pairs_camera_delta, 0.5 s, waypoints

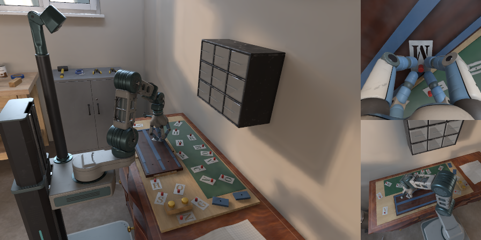R -119 105 1446, 6 88 47, 93 -22 29, 25, tips 0 -22 157, 22 0 157, 0 22 158, -22 0 157. Base. Camera 775, 4 -90 -43

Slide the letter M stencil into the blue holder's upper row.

position x=+0 y=+0 z=+0 grip=-20 thumb thumb_x=+0 thumb_y=+10 thumb_z=+0 index index_x=-9 index_y=+0 index_z=+0 middle middle_x=+0 middle_y=-11 middle_z=+0 ring ring_x=+9 ring_y=+0 ring_z=+0
